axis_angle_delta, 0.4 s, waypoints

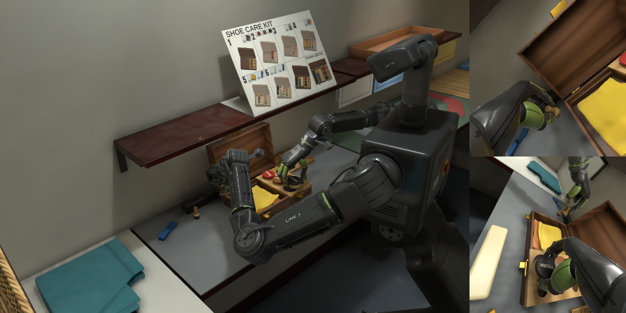R 424 -91 74, 0 1 -100, 61 80 1, 43, tips 15 17 124, 23 75 125, 6 74 125, -10 43 56, -22 42 51. L 583 123 107, 15 -6 -99, -93 32 -16, 5, tips 15 -36 124, 24 -57 125, 6 -54 125, -10 -43 56, -22 -42 51. Base. Camera -245 1056 913, 56 -68 -48, -79 -60 -6

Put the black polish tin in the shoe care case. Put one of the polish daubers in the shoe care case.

right position: 0.7 1.3 -0.6; rotation: 0.01 0.06 1.00 1.0; gripper: 2.8; thumb: 0.1 1.7 -0.3; index: -0.1 -0.9 -0.2; middle: 0.0 -0.8 -0.2; ring: 0.0 0.0 0.0; little: 0.1 -0.1 0.1
left position: -0.5 -1.4 0.4; rotation: -0.05 -0.42 -0.90 1.9; gripper: 0.0; thumb: 0.1 -1.1 -0.3; index: -0.2 0.6 -0.2; middle: 0.0 0.3 -0.1; ring: 0.1 0.1 0.1; little: 0.0 0.0 0.0
base: 0.0 0.0 0.0
